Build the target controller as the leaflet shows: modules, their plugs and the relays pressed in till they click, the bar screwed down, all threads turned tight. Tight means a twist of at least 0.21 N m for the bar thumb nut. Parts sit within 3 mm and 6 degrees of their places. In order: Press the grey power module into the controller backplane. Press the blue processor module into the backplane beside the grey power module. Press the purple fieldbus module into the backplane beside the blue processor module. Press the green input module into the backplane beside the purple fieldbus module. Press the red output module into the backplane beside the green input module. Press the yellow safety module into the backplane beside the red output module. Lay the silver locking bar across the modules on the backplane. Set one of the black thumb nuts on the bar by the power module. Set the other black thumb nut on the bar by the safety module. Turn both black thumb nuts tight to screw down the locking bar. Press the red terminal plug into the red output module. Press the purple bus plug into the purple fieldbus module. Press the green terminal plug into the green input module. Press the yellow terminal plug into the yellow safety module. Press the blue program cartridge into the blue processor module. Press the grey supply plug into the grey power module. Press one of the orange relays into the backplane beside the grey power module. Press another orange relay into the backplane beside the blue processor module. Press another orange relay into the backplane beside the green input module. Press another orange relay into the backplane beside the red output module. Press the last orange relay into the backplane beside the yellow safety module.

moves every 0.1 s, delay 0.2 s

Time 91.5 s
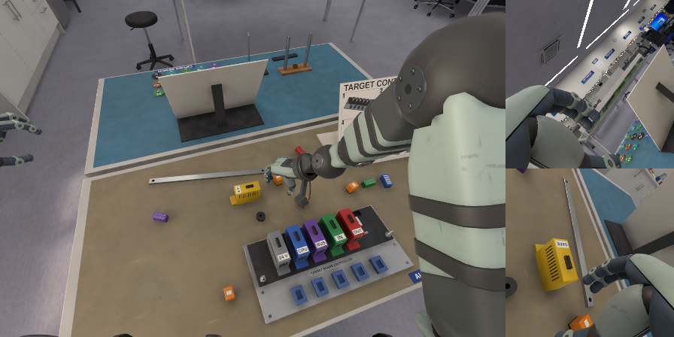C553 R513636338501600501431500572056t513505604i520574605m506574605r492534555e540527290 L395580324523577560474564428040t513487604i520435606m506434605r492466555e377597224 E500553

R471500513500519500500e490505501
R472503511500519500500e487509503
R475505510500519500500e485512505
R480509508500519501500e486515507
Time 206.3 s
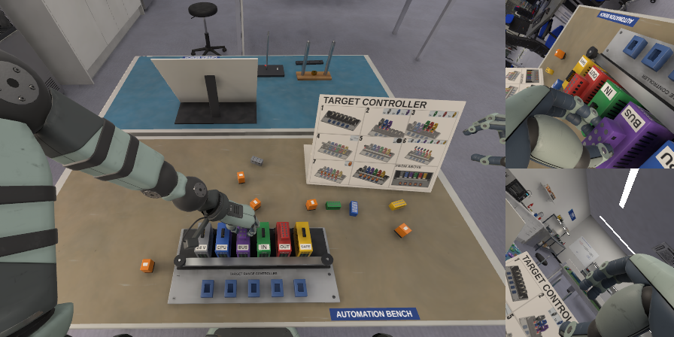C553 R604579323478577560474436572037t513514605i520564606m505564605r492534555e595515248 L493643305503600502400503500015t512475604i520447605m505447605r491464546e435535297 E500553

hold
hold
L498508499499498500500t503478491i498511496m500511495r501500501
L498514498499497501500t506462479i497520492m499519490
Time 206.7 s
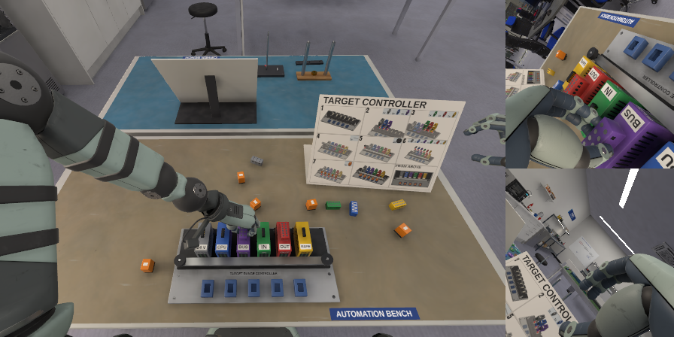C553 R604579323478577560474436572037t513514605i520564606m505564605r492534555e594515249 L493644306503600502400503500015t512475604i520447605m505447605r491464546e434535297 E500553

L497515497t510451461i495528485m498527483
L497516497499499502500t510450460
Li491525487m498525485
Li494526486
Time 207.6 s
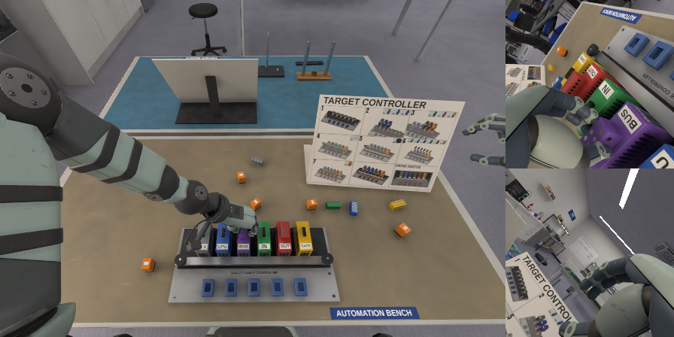C552 R604579324478577560474436572037t513514605i520564606m505564605r492534555e595515250 L493645306503600502400503497013t510474604i520449604m505448603r491464547e435537299 E500553

L499498499t508461478i497518492m499518492
L499496499t507463480i497517493m500517492
Lt506464481i495516493m500516492
Lt505465482
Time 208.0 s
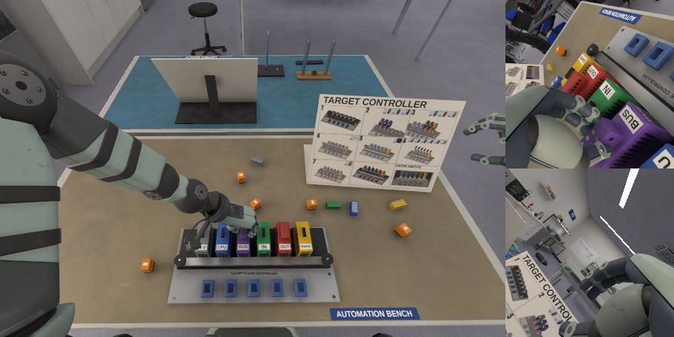C553 R604579323478577560474436572037t513514605i520564606m505564605r492534555e594515248 L493644305501600501400501497013t512475604i524450605m504448604r491464546e435535297 E500553

Lt506465483m501515493
Lt507466484i496516494
Lt505473489i497512495m502512494
L500499499t501490498i500504499m500504499
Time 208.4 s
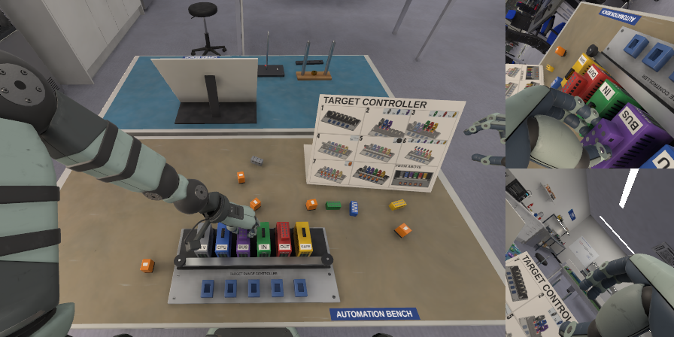C553 R604579323478577560474436572037t513514605i520564606m505564605r492534555e594515248 L493644305501600501400501497014t511475604i519449605m504448604r491464546e435535297 E500553

L500500498t499500500i501500500m498500500
Lt500500499i501499500m498499500
Lt500500499m498499500
Li500499500m499499500
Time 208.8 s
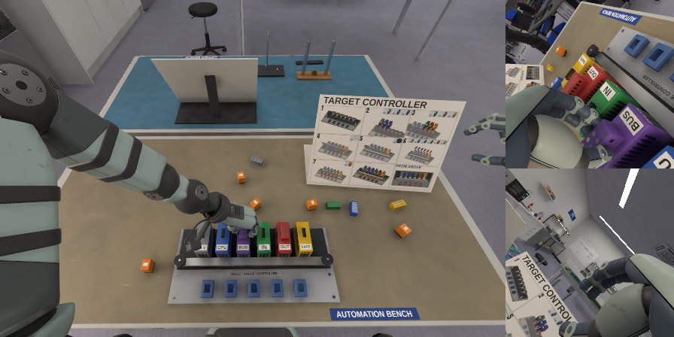C553 R604579323478577560474436572037t513514605i520564606m505564605r492534555e594515248 L493644305501600501400501497018t510478605i520448605m503447605r491464546e436535297 E500553

L499498500t500501500i500497500m499497500
L499490504t501506500i500493500m500492500r500501503
L501482512500499499500t502508500i500492500m502491500r500501504e494490493
L503483526500494499500t502505500r501501504e497494496
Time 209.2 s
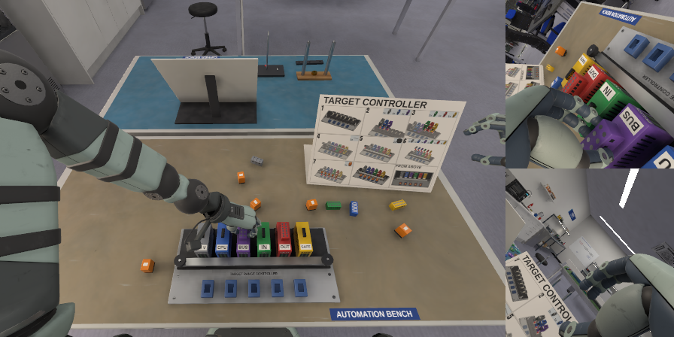C553 R604579323478577560474436572037t513514605i520564606m505564605r492534555e594515248 L493643306501600501400501497023t510479604i520445605m502443605r491464547e435534296 E500553

L505490539500489500500t502501500m503498500r501501505e502501501
L506496546500486500500r500501504
L507498550500483500500t501501500i500497500m501499500r500501504
L507499550500481500500t500504500i500495500m500496500
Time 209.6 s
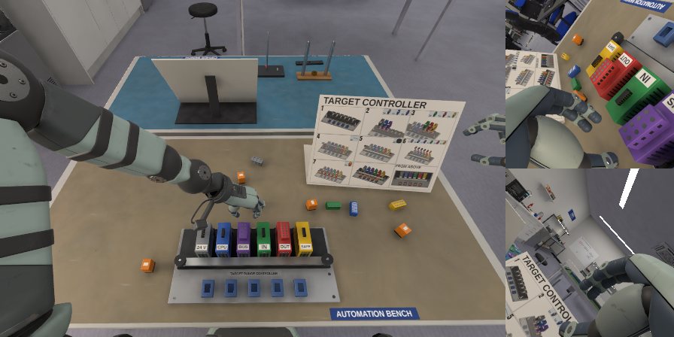C553 R604579323478577560474436572037t513514605i520564606m505564605r492534555e594515249 L496638321501600501401502484033t512484604i520439605m505438605r492466553e436533296 E500553

L507499549500481500500t500504500
L507498549500482500500
L507498549500482500500
L507499549500482500500
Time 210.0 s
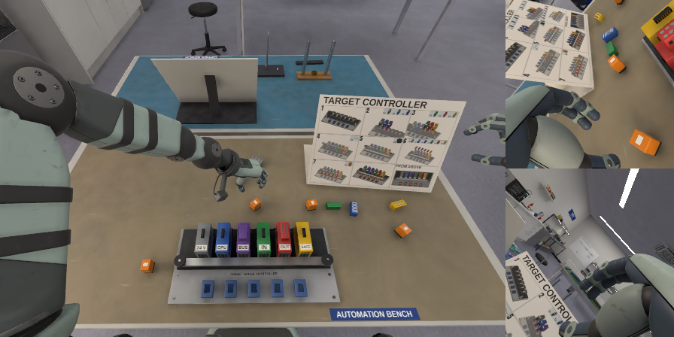C553 R604579323478577560474436572037t513514605i520564606m505564605r492534555e594515248 L499638344500600501410501456041t512488604i520434605m505434605r492466555e440538299 E500553

L507499549500482499500
L506499550500481499500
L506501549500481500500
L506509546500481500500
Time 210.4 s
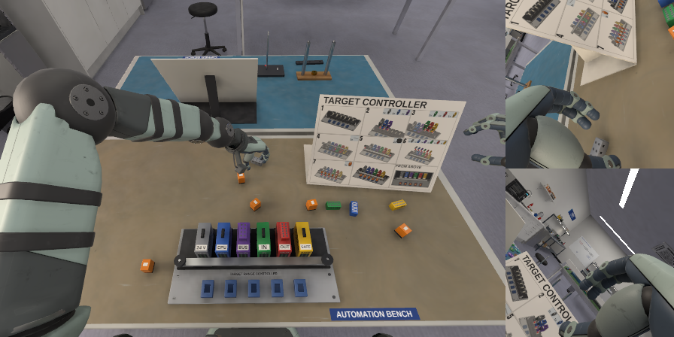C553 R604579323478577560474436572037t513514605i520564606m505564605r492534555e594515248 L502638363501600500423501436041t512488604i520434605m505434605r492466555e447546303 E500553

L506518540501482500500
L503526528501483500500
L501530515500484500500
L499528505500488500500
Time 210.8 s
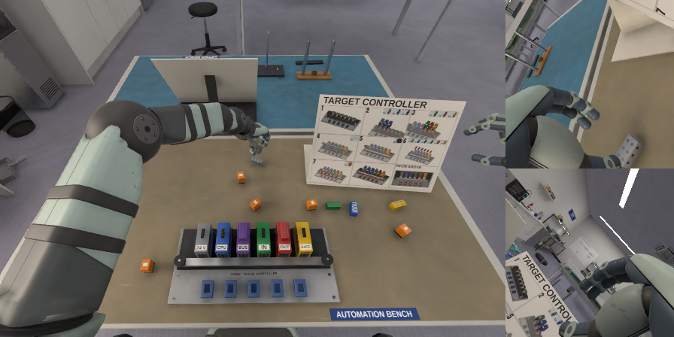C553 R604579323478577560474436572037t513514605i520564606m505564605r492534555e594515248 L505645379500600500442500418041t512488604i520434605m505434605r492466555e457560307 E500553

L499522500501493500500
L498512499501497500500
L499504498
hold
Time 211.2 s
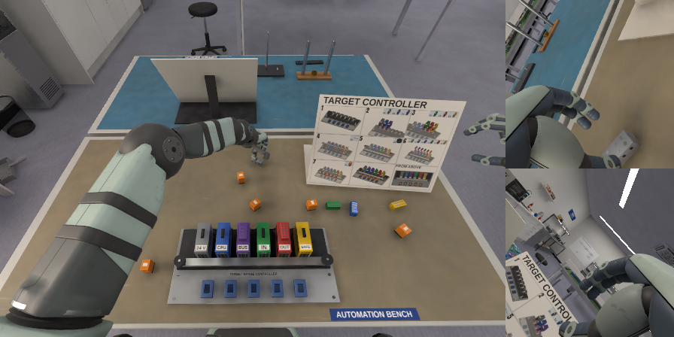C553 R604579323478577560474436572037t513514605i520564606m505564605r492534555e594515248 L505655381500600500453500412041t512488604i520434605m505434605r492466555e461569307 E500553

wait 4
L499499498
hold
hold
hold
R493501501t500498500i500502500m501503500 L494487496
R487506503499501499500 L487475492
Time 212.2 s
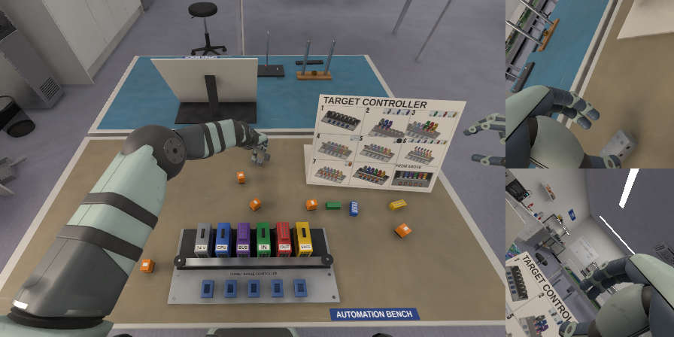C553 R604579323478577560474436572037t513514605i520564606m505564605r492534555e594515248 L505655381500600500453500412041t512488604i520434605m505434605r492466555e461568307 E500553

R480521505496502498500 L474469487501500499500
R475537507493504497500m500501500 L464470480502499499500e463460495
R472547509490506497500 L457471477503499498500
R472549509487507496500 L456472476503499498500
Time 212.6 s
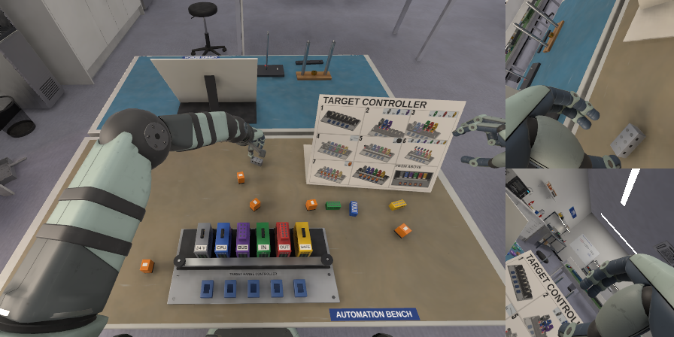C553 R598586325480579558475439575041t513513605i520566605m506567605r492534555e591515254 L498646377501600501453501412041t512488604i520434605m505434605r492466555e450554306 E500553

R473550509486507496500 L455473476504499498500
R474549509486507496500 L456472475505499497500
R474549509486507496500 L456472475506499496500
R473549509486507497500e466517548 L455472475507499496500
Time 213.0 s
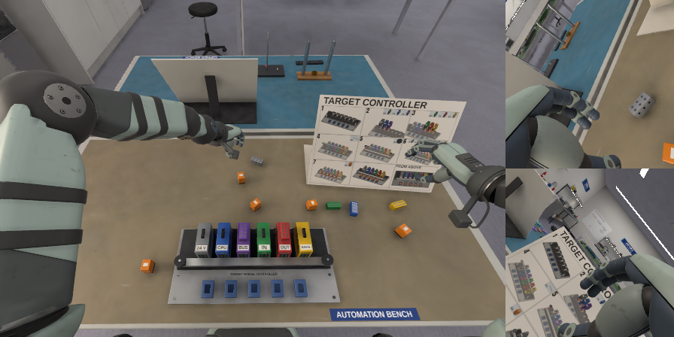C553 R587610329491590542480457588041t513512605i520566605m505567605r492534555e586518269 L478633367504600508455509411041t512488604i520434605m505434605r492466555e432539299 E500553

R473549509485507498500e459520548 L454473474508498496500
R473549510485507498500 L454473475508498495500
R474549510486507498500 L455473475509498495500
R475549509486507499500 L455473474511497495500
